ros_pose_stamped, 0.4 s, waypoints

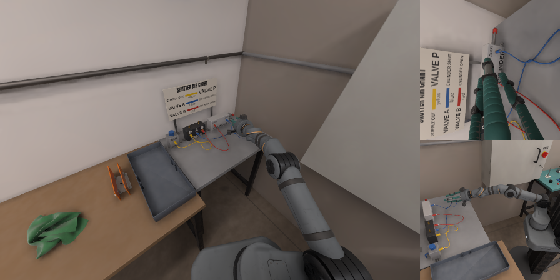R 819 -150 143, 95 3 -30, -13 -86 -50, 45. Head -10 40. Camera 23 154 658, 76 -13 -64, -17 -99 0
pose: {position: {x: 0.8192, y: -0.1498, z: 0.1427}, orientation: {x: -0.779, y: 0.207, z: -0.568, w: 0.168}}
gripper: {position: 0.0448}
head: {pan: -0.171, tilt: 0.691}

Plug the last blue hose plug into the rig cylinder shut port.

pose: {position: {x: 0.8127, y: -0.1500, z: 0.1445}, orientation: {x: -0.782, y: 0.206, z: -0.563, w: 0.169}}
gripper: {position: 0.0699}
head: {pan: -0.174, tilt: 0.692}
